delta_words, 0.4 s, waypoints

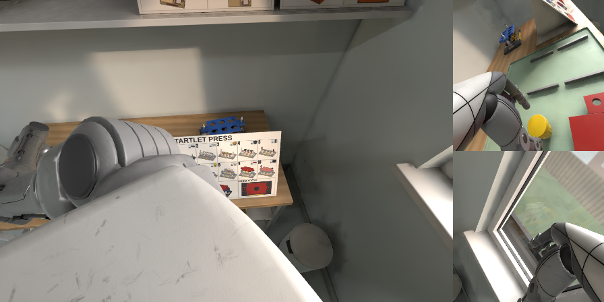R 545 109 -15, 0 100 0, 84 0 54, 104, tips 9 -10 133, 25 112 135, 7 113 135, -11 113 131. L -582 711 429, 1 100 1, -87 1 -49, 34, tips 13 -16 134, 16 -85 136, 7 -47 80, -11 -43 72. Base. Head 58 53. Camera 788, 0 80 60, 100 0 0

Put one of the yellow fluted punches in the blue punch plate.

R right 1 near 1 tipaway 0r500500500 L down 14 away 1 tipaway 0 close 6t501494500i500504500m500500499r500500500 B500500500
